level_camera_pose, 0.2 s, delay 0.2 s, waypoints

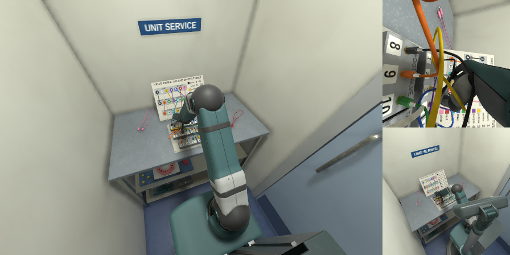R -72 658 693, 31 78 54, -86 -2 52, 5, tips 18 33 106, 18 63 107, 7 43 67. Base. Head -19 47. Camera 740, 0 73 68, 100 0 0
R482665423531578554414498552005t500500500i500500500m500500500 B500500500 E500500

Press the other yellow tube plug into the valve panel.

R487640423533578553416498554018t499490500i499507500m499500506 B499500500 E501500
